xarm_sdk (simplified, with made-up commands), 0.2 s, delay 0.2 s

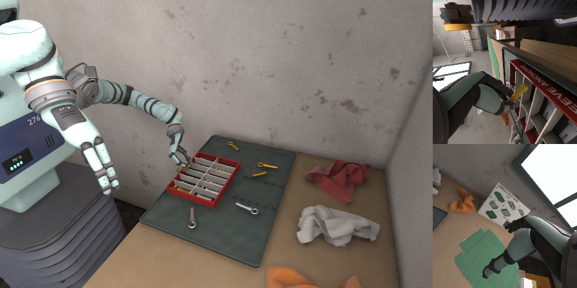R 436 -98 1183, 0 0 -100, 89 -45 0, 81, tips 13 -10 103, 18 89 104, 3 90 105. L 373 304 877, 74 -10 -67, 12 99 -2, 6, tips 12 -28 105, 20 -47 105, 5 -46 105. Camera 734 -326 1439, -30 77 -56, 94 34 -4
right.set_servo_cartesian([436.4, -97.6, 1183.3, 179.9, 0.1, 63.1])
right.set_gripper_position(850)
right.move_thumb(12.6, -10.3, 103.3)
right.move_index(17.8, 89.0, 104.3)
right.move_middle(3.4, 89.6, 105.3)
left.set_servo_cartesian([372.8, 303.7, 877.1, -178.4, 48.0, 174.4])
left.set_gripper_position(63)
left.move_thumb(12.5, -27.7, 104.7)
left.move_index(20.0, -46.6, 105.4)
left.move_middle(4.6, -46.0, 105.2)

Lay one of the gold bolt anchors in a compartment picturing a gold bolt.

right.set_servo_cartesian([436.5, -97.7, 1183.3, 179.9, 0.0, 63.1])
left.set_servo_cartesian([372.5, 303.0, 860.9, -179.2, 48.3, 173.2])
left.set_gripper_position(0)
left.move_thumb(15.3, -48.5, 96.8)
left.move_index(18.0, -37.4, 101.6)
left.move_middle(4.7, -36.2, 100.2)
